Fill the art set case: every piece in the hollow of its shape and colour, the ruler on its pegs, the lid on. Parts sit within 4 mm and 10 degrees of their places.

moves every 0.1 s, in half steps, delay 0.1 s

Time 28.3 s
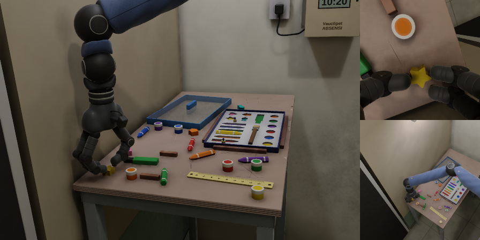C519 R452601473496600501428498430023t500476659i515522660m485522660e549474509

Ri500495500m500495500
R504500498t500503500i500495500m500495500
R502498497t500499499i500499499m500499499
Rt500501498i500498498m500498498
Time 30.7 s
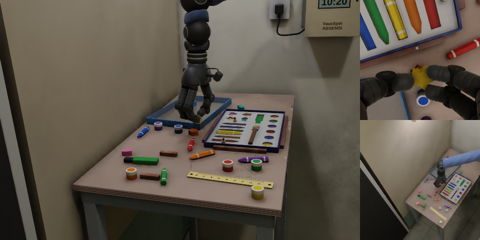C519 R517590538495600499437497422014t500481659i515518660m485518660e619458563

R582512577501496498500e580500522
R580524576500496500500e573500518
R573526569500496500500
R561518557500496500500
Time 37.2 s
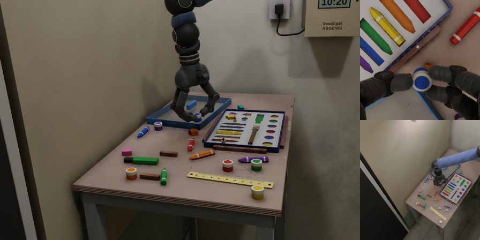C519 R519590534509599506415511448017t500479658i515520660m485519660e603455558

R603498459498456499500e569492529
R604498459498456499500e568492527
R604500459498456499500e567496524
R602510461501456498500e562502521
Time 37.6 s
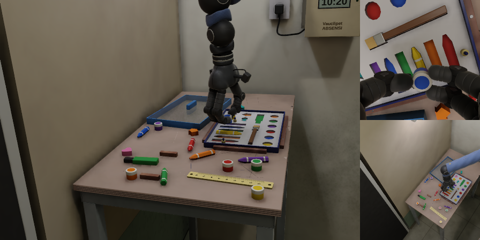C519 R542590525506599509438510423017t500479658i515520660m485519660e619453564

R600522462501458498500e558512516
R589524464499464497500e548510513
R575520468499468497500
R556514477499476497500
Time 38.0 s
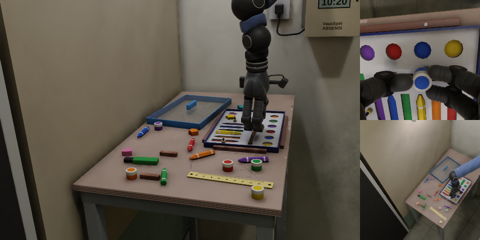C519 R561596518504599511463512408017t500479658i515520660m485519660e629455567

R537508485498486499500
R519502492500494500500
hold
hold
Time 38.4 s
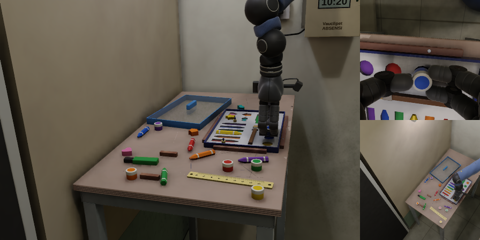C519 R566597517503599511469512406017t500479658i515520660m485519660e633456567

hold
R501498498497500501500
R501500498495500501500
R501504498491500504500
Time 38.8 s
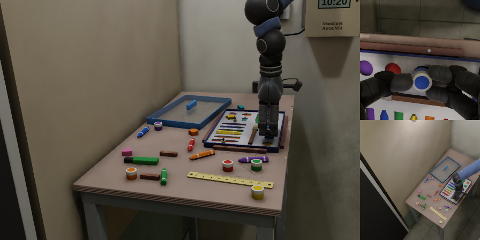C519 R566598517503600509469510405017t500479658i515520660m485519660e634456568

R500504500489500507500
R502502501490500506500
R500502500492500505500
R498504499
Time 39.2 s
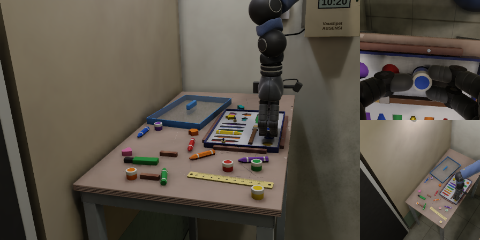C519 R566599517499600502469502405017t500479658i515520660m485519660e641456569

R501506498
R502506497
R501504498t500502499m500497498
R501500498t500501500i500499500m500499500
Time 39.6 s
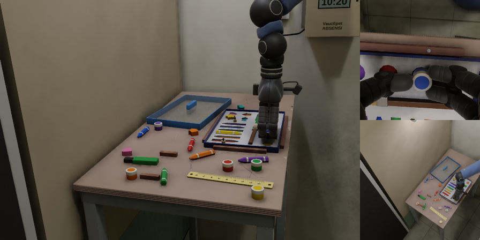C519 R566601517499600502469501405017t500479658i515520660m485519660e641457569

R502500497t500499500i500501500m500501500
Rt500498500i500502500m500502500
Rt500497500i500503500m500503500
R501496498
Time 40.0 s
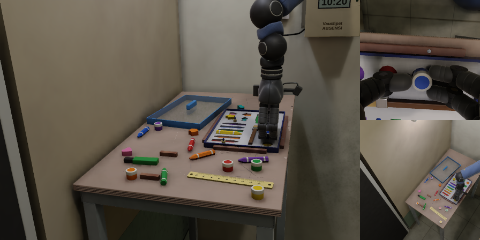C519 R566601517499600502469501405022t500477658i515522660m485521660e641457569

Rm500502500
hold
R501490498
R499480497t500498501i500502500m500502500
R486470492
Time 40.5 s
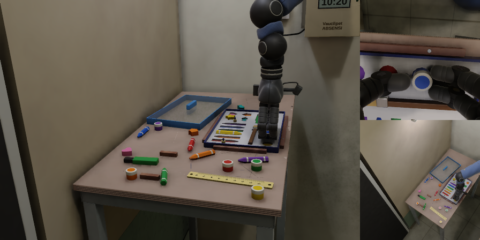C519 R566601517499600502469501405024t500476658i515523661m485523660e641457569

R469462486
R445460479500498500500t500499500e451486492
R424464471e427484486
R403476463499496497500
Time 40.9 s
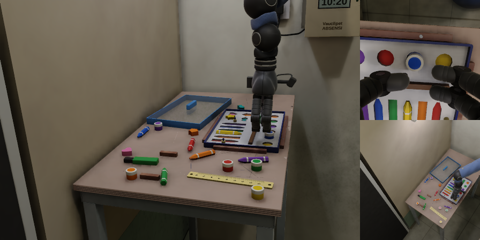C519 R559593515498600501470501405028t500474659i515525661m485525661e636454568

R390490458
R385496459500498500500
R386498457500496500500e394504460
R388498457
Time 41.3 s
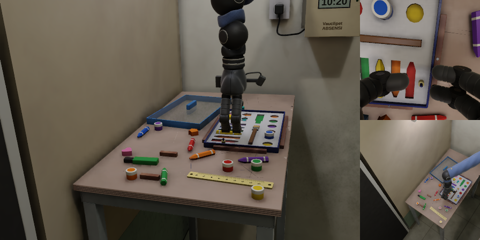C519 R532591506500600501472500404028t500474659i515525661m485525661e606454559

R386496457502496501500
R386496457
R386498457499498502500e407508442
R387506458499496502500e408510436
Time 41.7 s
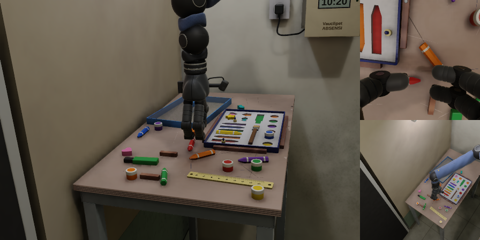C519 R509591498500600501474501403028t500474659i515525661m485525661e589456550

R387512458e409518430
R401518462502498501500
R419520468502498501500
R442514477501498503500
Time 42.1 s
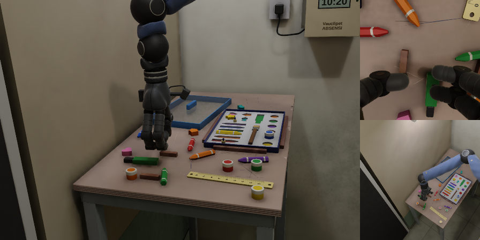C519 R482595488501600500477500403028t500474659i515525661m485525661e565460531

R463508485
R484502493
R497498498
hold
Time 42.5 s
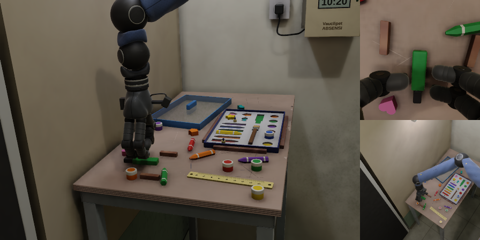C519 R475597485500600500477500403028t500474659i515525661m485525661e562462528

hold
R502508497
R502516497500498500500
R501518498
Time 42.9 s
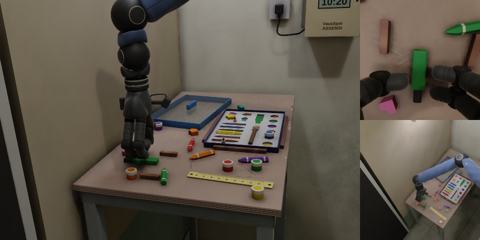C519 R475598485500600500478500403028t500474659i515525661m485525661e562463527

R501514498
R502512497
R502508497t500505500i500495500m500495500
R501504498i500494500
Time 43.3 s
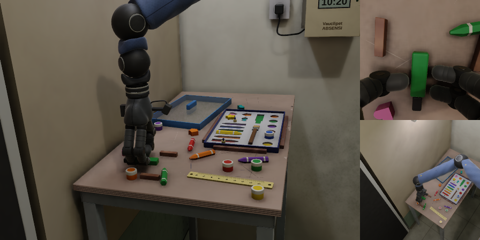C519 R474602485500600500478500402028t500474659i515525661m485525661e561465526

R501502498t500505500m500494500
Rt500503500i500494499m500494499
Rt500499499i500499499m500499499
R503498499t500500498i500498498m500499498
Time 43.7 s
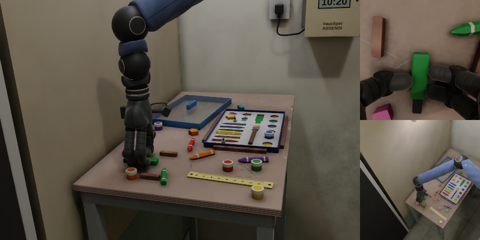C519 R474603485500600500478500402018t500478659i515519661m485519661e561465526

Rt500503498i500497498m500497498
Rt500504498
Rt500505499i500496499
R502492497m500497499
R502486497m500496499
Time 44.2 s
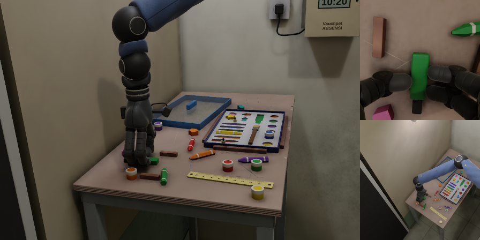C519 R474603486500600500478500402018t500478658i515519660m485519660e561465526

R508478502500498500500t500504498i500496499e501486505
R519470511500492500500t500504498i500496499m500496499
R536460526500484500500t500505498
R556452543500476500500
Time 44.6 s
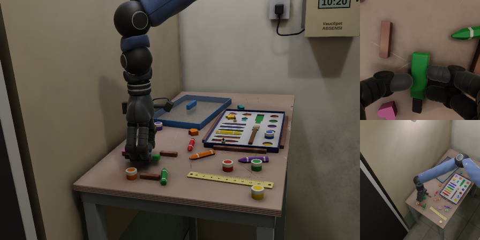C519 R477598488500600500483500402016t500479658i515518660m485518660e565460532

R571458556500468500500
R587476566498462499500e571468561
R592490571498460499500
R594496572501458498500
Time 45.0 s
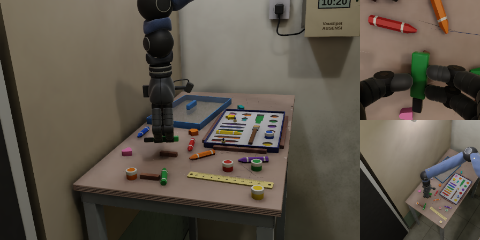C519 R494591501499600500508500400016t500479659i515518660m485518660e582452546

R592498571501458498500
R592496572498458499500e582484549
R597498572498458499500e584480546
R594494573500458500500
